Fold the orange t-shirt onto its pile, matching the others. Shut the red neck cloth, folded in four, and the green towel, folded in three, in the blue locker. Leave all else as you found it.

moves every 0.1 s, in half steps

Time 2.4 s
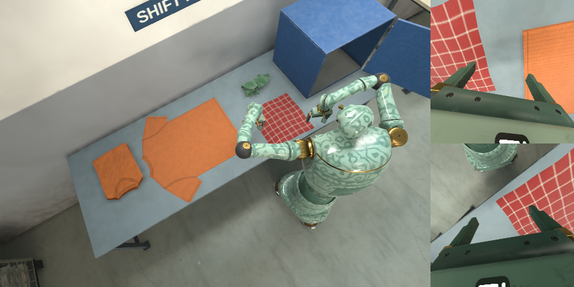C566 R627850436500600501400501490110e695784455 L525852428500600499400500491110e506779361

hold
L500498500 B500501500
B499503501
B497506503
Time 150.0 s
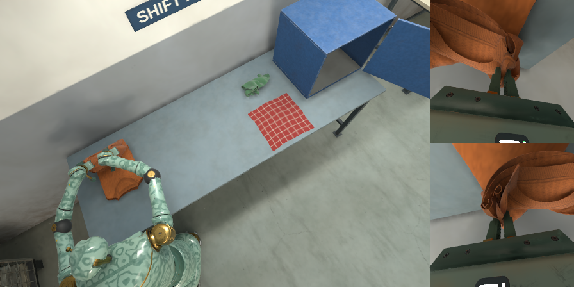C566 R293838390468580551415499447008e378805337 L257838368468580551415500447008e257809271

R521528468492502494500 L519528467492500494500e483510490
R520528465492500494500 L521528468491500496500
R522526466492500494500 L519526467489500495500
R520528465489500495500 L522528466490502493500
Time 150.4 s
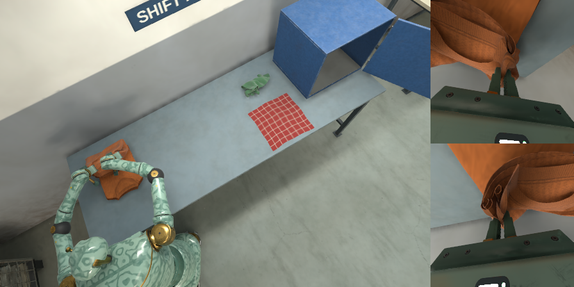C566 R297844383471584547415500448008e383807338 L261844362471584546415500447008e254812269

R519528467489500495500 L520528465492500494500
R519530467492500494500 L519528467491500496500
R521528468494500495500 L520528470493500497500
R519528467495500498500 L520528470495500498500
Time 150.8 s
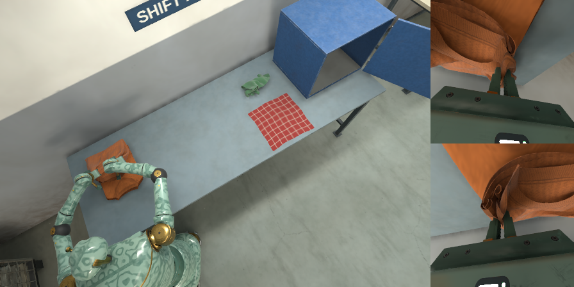C566 R302851376474587541415500447008e387810338 L265850355474587541415500447008e251815266

R518528469495500498500 L518528469495500496500
R518528469 L518528469495500496500
R518528469497500497500 L518528469496500498500
R518528471495502496500 L518528469496500498500
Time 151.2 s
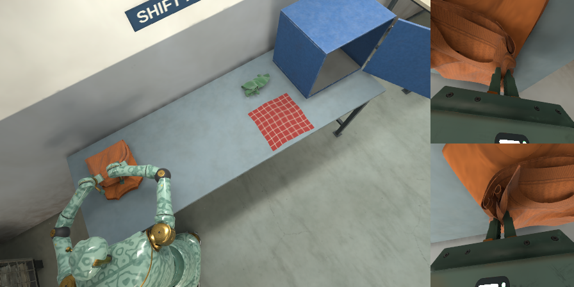C566 R305857370476589539415500447008e391812339 L269857348476589539415500447008e249819264

R518530471495502498500 L518530471495500498500
R518530469496500498500 L518530471
R518528469 L519530471
R518528471498500499500 L518528471498500499500
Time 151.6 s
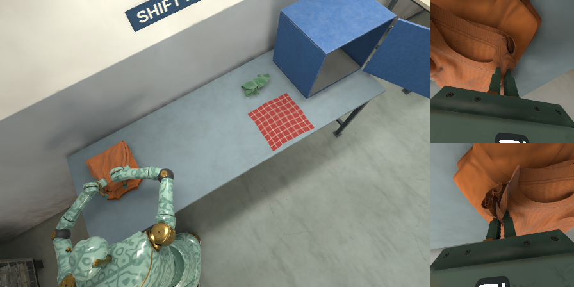C566 R309864363477590537415500447008e395815339 L273863342477590537415500447008e247823261

R517528472 L515526472
R515526476498500499500 L515524476
R511520481 L513518482
R508512486 L508514486
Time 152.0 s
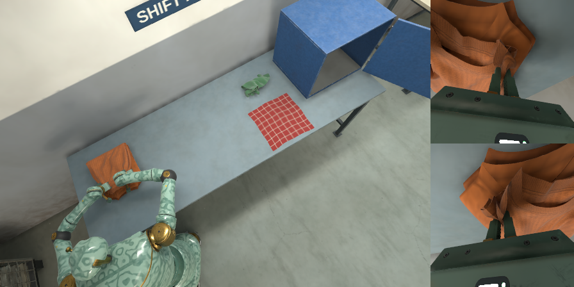C566 R312869359477590536415499447008e398818338 L276868338477590537415500447008e246826259

L505508494498502499500
R502504496
hold
hold
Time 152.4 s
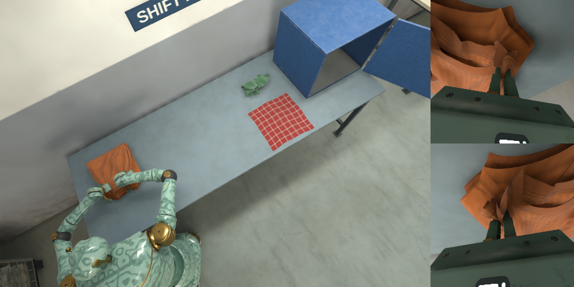C566 R312870358477590537415499447008e398819338 L277870337477590536415500447008e246827259

hold
hold
R500500500497500497500 L500496500496500498500
R499496502494500495500 L497492501495500496500
R499490506488500492500 L495486506492500494500
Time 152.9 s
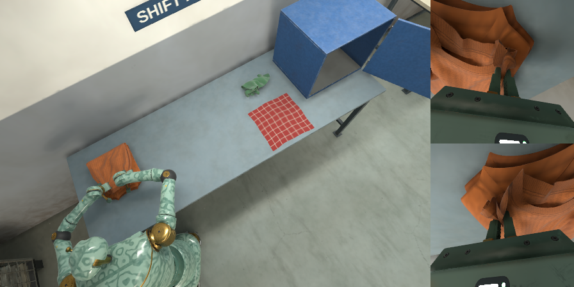C566 R312869358479592534415500447008e397818338 L276869337479592534415500447008e246826259

R498484510486500492500 L494482508486500492500
R496478509485500489500 L497476507484500491500
R497476507483500488500 L498474505484500491500
R497472503483500488500 L498472504483500488500
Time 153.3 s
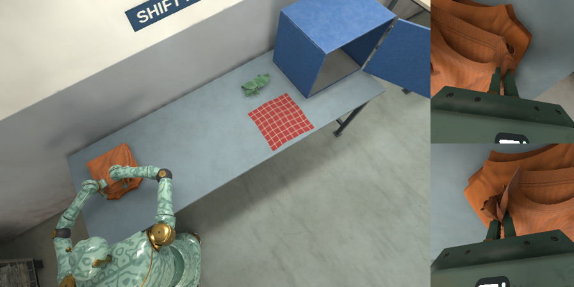C566 R312866360485596524415500447008e392814339 L275865339485596524415500447008e248822263

R499472502483500490500 L499472502483500488500
R500472500483500490500 L500472500483500490500
R500472500483500488500 L501472498483502490500
R501476498485502489500 L502474496484500491500
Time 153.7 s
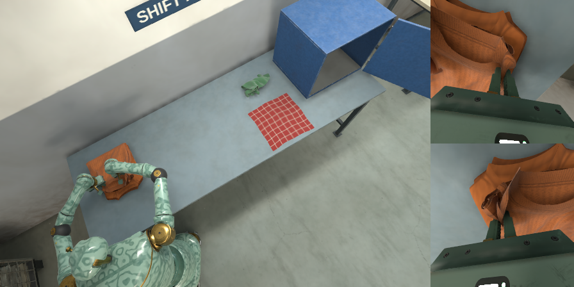C566 R311859360494599510415500447008e386809338 L275858339494599510415500447008e251816266

R502476496486502492500 L502476496486500492500
R503480497488500492500 L502480496490500493500
R501484498492500494500 L503486497492500494500
hold
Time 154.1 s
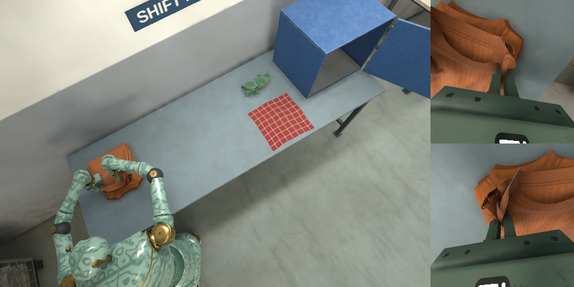C566 R312856360499600502415500447008e382805337 L275855339498600503415500447008e254812269

L501496498
L501498498
hold
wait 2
R501504498 L500504500
